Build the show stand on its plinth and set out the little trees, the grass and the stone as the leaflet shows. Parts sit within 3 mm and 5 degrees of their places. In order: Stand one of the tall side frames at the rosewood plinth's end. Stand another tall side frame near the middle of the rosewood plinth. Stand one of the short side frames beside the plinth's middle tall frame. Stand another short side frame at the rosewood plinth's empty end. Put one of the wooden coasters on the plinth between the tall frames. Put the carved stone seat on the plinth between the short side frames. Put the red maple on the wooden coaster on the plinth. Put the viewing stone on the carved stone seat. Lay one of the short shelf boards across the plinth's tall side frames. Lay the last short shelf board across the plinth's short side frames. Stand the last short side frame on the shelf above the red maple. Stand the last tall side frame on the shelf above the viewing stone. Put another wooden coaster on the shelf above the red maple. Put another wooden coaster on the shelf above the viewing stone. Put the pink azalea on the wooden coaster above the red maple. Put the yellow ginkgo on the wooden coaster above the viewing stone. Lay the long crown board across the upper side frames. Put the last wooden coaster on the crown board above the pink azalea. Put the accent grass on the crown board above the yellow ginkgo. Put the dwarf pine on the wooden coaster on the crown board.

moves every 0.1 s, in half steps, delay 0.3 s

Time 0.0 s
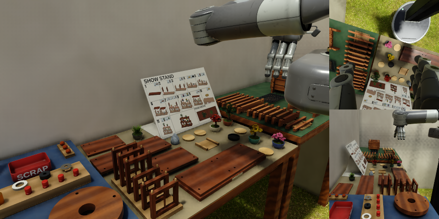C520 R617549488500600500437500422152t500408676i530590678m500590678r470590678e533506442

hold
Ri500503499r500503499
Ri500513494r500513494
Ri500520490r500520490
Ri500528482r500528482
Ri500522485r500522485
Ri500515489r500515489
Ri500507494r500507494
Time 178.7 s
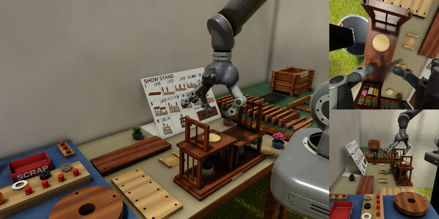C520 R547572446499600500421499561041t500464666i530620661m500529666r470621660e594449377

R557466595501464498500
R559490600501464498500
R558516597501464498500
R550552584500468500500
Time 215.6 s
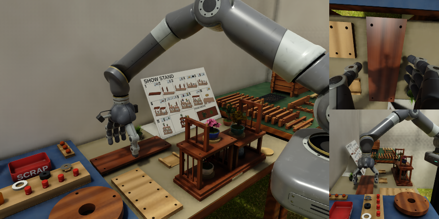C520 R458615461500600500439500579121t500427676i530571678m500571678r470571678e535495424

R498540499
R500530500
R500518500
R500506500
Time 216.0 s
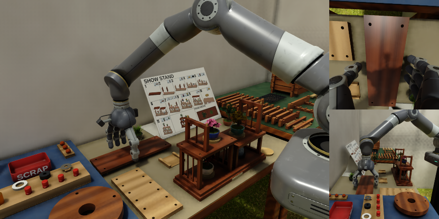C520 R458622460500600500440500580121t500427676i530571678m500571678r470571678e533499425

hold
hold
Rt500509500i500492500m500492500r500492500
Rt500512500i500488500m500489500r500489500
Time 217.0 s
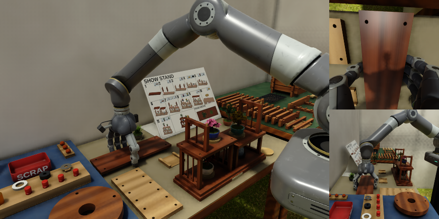C520 R458625460500600500440500580106t500433676i530563678m500562678r470563678e532501425

Rt500528499i500483500m500484500r500484500
R500498500m500484500r500484500
R500490500
R500476500
R502456501
R506436500
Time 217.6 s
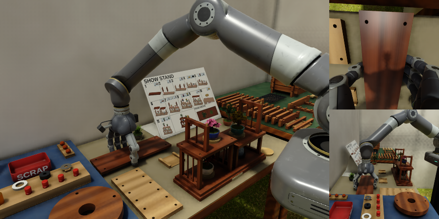C520 R458625460500600500440500580104t500434676i530561678m500562678r470562678e532500425

R525422494e537446489
R556416485
R580414482
R587414481
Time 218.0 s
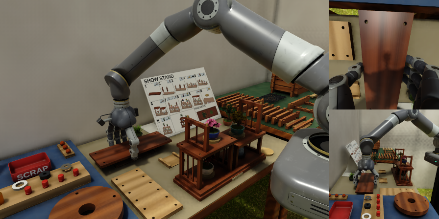C520 R459614460500600500440500580104t500434676i530561678m500561678r470562678e537492423

R587414479
R590414477
R590414477499498497500
R589414479
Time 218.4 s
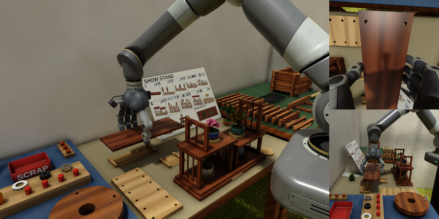C520 R476596456499600501440499580104t500434676i530561678m500561678r470562678e554473416

R589414479
R589414479
R592420478
R596430477
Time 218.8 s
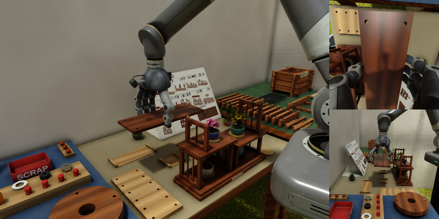C520 R495577451499600501439499579104t500434676i530561678m500561678r470562678e572459403

R599454476
R601484477499498497500
R591504480
R571508484
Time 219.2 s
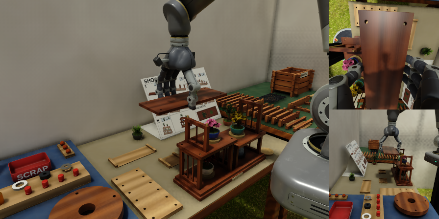C520 R516561446499600501439498579104t500434676i530561678m500561678r470562678e587451385

R548506489
R530502493
R518500497
R509500499
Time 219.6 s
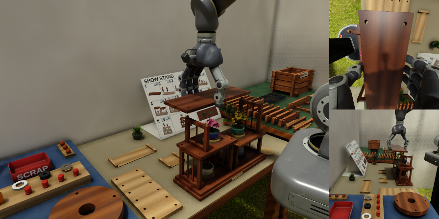C520 R534562442499600500438499579104t500434676i530561678m500561678r470562678e594450375

R504498499
R503498499
hold
R500498500501500498500
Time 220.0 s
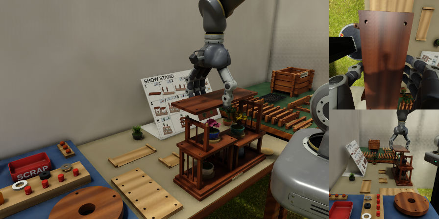C520 R537562441499600500438500579104t500434676i530561678m500561678r470562678e595450373

hold
hold
R508500490
R518504479
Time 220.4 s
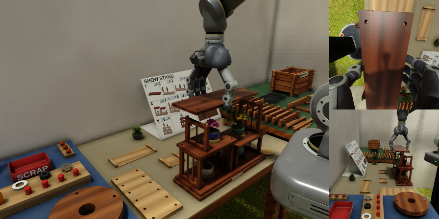C520 R537562441500600500438500579104t500434676i530561678m500561678r470562678e595450373

R525506468501500498500
R526510467
R519512475501502498500
R511512487
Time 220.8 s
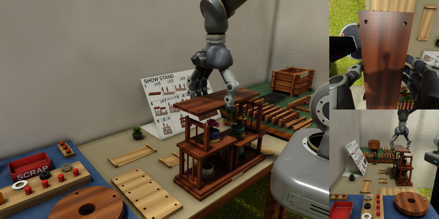C520 R540563438500600500438500579104t500434676i530561678m500561678r470562678e597450369

R506510496
R503510499
R500508500
R498508499
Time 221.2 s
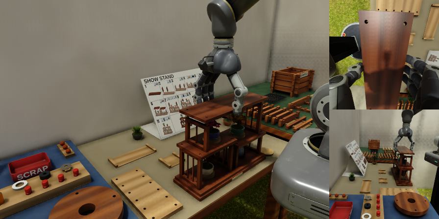C520 R544566434501600501439500579104t500434676i530561678m500561678r470562678e598450366

hold
hold
hold
R502502501
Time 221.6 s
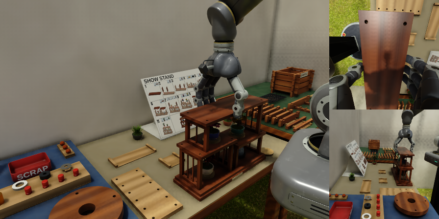C520 R544568433501600500439500579104t500434676i530561678m500561678r470562678e598450368

R502506501
R500506500
hold
R500500500
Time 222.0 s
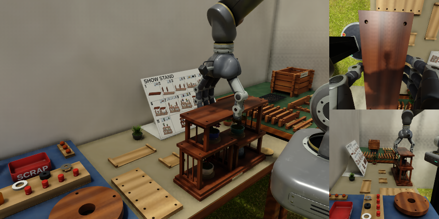C520 R544569434501600500439500579104t500434676i530561678m500561678r470562678e597450368

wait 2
R500502500t500521499i500490501m500487500r500490501
Rt500509503i500509502m500498503r500509501
Rt500490504i500530498m500514503r500530498
Rt500475500i500547489m500520501r500547489
R500502500t500474498i500551479m500524498r500551479
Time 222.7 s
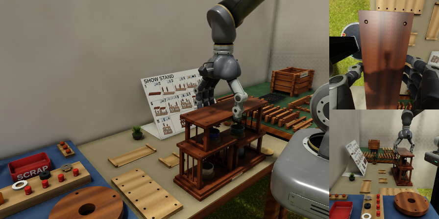C520 R544570434501600500439500579105t500434676i530563679m500562679r470563679e597450368

Rt500481496i500535481m500517497r500531484
Rt500492498i500519487r500518487
Ri500508494r500508493
hold
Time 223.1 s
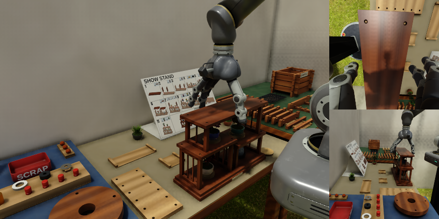C520 R544570433501600501439500579152t500411677i530617663m500587679r470616663e597450368

R500490500t500508500m500492500
R500474500t500511500m500488500
R506460502500506500500t500510499m500489499
R513454506500518500500t500509499m500490499
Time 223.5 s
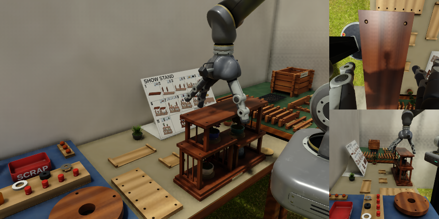C520 R544569433501600501439500579152t500409677i530625657m500588678r470624657e598450368

R521464513500534500500t500507499m500489500
R532484519498550499500t500507499m500488500
R539498523498560499500t500507499m500487500
R539502523500562500500t500507500m500488500
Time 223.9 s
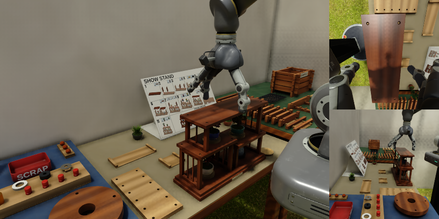C520 R546560435501600501451500587127t500422676i530625657m500573678r470624657e600450363

R539500522500560500500t500508500m500488500
R539500522500560500500t500508500m500488500
R539500523500560500500t500509500m500488499
R539500522501560498500t500509500m500488494
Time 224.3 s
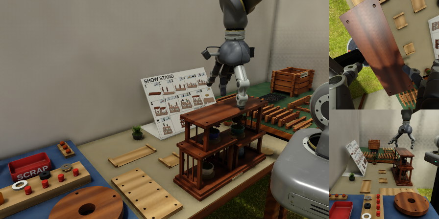C520 R555560440501600499495501600105t500430676i530625657m500558678r470624657e600450363

R539500522501560498500t500510500m500488488
R537500521500560500500t500510500m500494492
R539500523500560500500t500510500m500497494
R539500523501560498500t500510499m500499498e489498503
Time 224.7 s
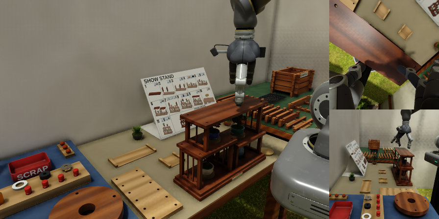C520 R564560445500600499541501591079t500439676i530625657m500542672r470624657e599450363

R539500522501560498500t500512492
R537500521501560498500t500512488
R539500522502560501500t500507499i500499501m500493498r500499501
R539500522502560501500t500499501i500500499m500500499r500501500
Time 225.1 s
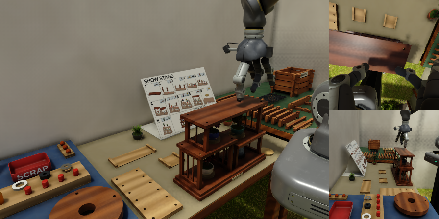C520 R572560449500600499578501562064t500451674i530625657m500538666r470624657e597450364

R539500522501560498500t500501496m500501500
R539500522501560498500t500504498i500499501m500496499r500497503
R539500522500560500500t500500497i500503497m500502501r500499501
R539500522500562500500t500499497i500503497
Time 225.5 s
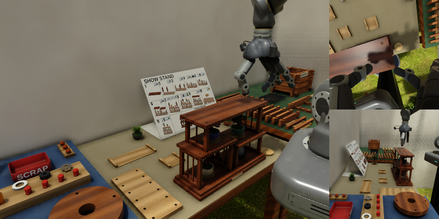C520 R581560454500600499598501520056t500457670i530622659m500537665r470626656e597450366

R537502523501562498500t500499497i500504496m500504501
R539504523501560498500t500500497i500505496
R536526518501554498500i500503497
R530566516500546500500i500504496
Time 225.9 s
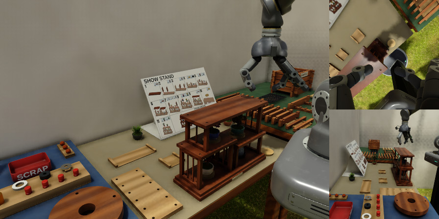C520 R589560459499600500596500472055t500459665i530620661m500538666r470625657e597449370

R523600514500536500500i500501499
R518616510501528498500
R513622506503522499500
R513622506503520499500
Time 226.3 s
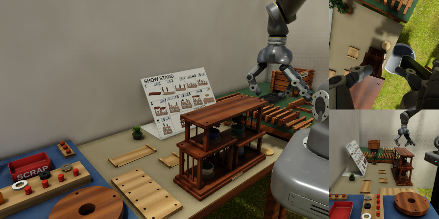C520 R596573463499600499580500440056t500459664i530624657m500538666r470625657e598450381

R513618506503520499500
R513612506503520499500e513532595
R509594503503516499500
R506572502502508501500
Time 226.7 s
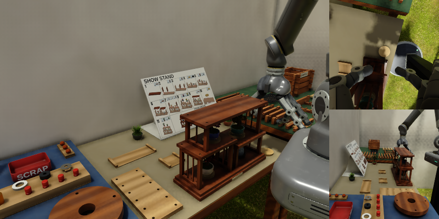C520 R599600465500600499568499427056t500459663i530625657m500538666r470625657e600455403

R502548501502502501500
R500528500503502499500
R500516500503500499500
R500508500
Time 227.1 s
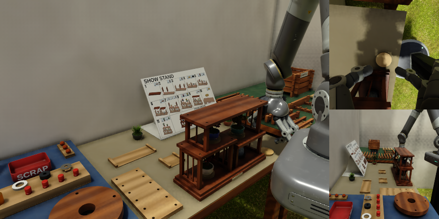C520 R601617466500600499562499421056t500459663i530625657m500538666r470625657e602461418

R501504498
hold
hold
hold
